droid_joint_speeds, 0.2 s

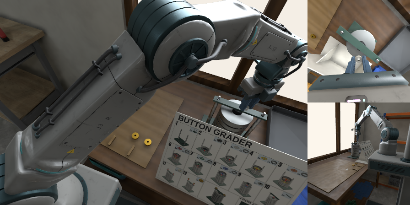R joints 44 47 0 69 0 65 -80, 522 -435 272, 0 0 -100, 59 -80 0, 21. Torso joints 588. Base. Camera 59 -265 753, 59 21 -78, 35 -94 2

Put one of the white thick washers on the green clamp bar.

[0.15, 0.58, 0.02, -1.26, -0.01, 0.70, -0.22, 1.00, 0.000, 0.000, 0.000, 0.00]
